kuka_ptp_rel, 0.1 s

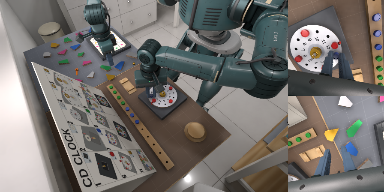R joints 114 41 -117 101 -74 77 74, 464 -194 855, -1 0 -100, -34 -94 1, 25. L joints 90 22 -93 96 -91 88 -56, 450 47 811, 1 1 -100, 77 -64 0, 14. Torso joints 258. Base. Camera 719 321 1332, -38 -45 -81, -71 70 -6

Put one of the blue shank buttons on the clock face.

L: GRIP(0.3)
